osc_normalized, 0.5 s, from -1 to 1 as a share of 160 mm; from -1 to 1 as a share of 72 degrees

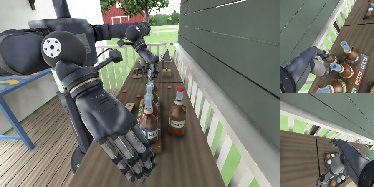R 631 -441 347, 0 0 -100, 95 -30 0, 96, tips 15 -26 115, 21 120 115, 4 120 116, -13 121 113, -28 116 93. L 540 -19 339, 0 0 -100, -95 32 0, 20, tips 15 -29 124, 24 -64 125, 7 -65 125, -10 -40 66, -22 -39 59. Base. Camera 753 -597 583, -37 80 -48, 92 39 -6

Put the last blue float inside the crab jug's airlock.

[0.000, 0.000, 0.000, 0.000, 0.000, 0.000, -1.00, 0.000, 0.000, 0.000, 0.000, 0.000, 0.000, 0.000, 0.000, 0.000, 0.000, 0.000, 0.000, 0.000, 0.000, 0.000, 0.000, 0.000, 0.000, 0.000, 0.000, 0.000, 0.43, 0.249, -0.151, -0.056, 0.013, -0.255, -0.017, 0.000, -0.156, 0.031, -0.006, -0.006, 0.130, 0.005, 0.006, 0.044, 0.000, 0.000, 0.000]
